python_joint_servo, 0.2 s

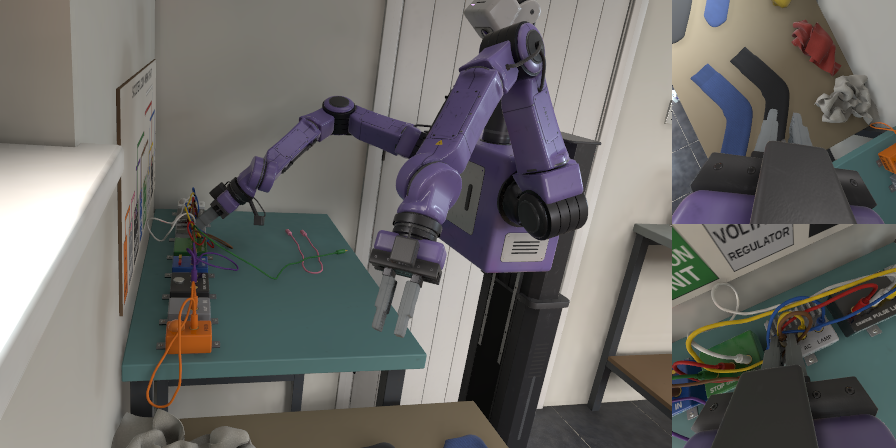R joints 110 49 51 99 -114 -63 107, 652 -311 879, 67 -24 -70, -34 -94 0, 10. L joints 162 -14 -27 124 16 -21 28, 463 446 994, 35 42 -84, 77 -64 0, 20. Torso joints 686. Base. Camera 777 1059 1349, -32 -90 -31, -95 30 11
right.servo_j([1.924, 0.857, 0.898, 1.724, -1.984, -1.106, 1.868])
right.gripper.move(0.010)
left.servo_j([2.833, -0.252, -0.474, 2.157, 0.278, -0.362, 0.492])
left.gripper.move(0.020)
torso.move(0.686)
base.move(0.000, 0.000, 0.000)

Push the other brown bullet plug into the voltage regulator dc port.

right.servo_j([1.904, 0.845, 0.895, 1.699, -1.974, -1.080, 1.850])
right.gripper.move(0.000)
left.servo_j([2.824, -0.255, -0.473, 2.146, 0.281, -0.369, 0.498])
